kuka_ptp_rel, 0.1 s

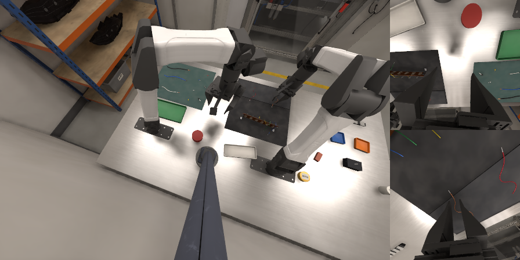R joints 4 27 91 62 90 33, 406 -255 32, 0 0 -100, 49 87 0, 20. L joints 58 14 85 80 90 43, 197 25 136, 1 -1 -100, 25 97 -1, 75. Camera -107 18 617, 34 12 -93, 33 -94 0

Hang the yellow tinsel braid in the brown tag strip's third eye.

R: PTP_REL {A1 0.74, A2 -1.13, A3 0.59, A4 0.80, A5 -0.06, A6 -2.88}
R: GRIP(22.7)
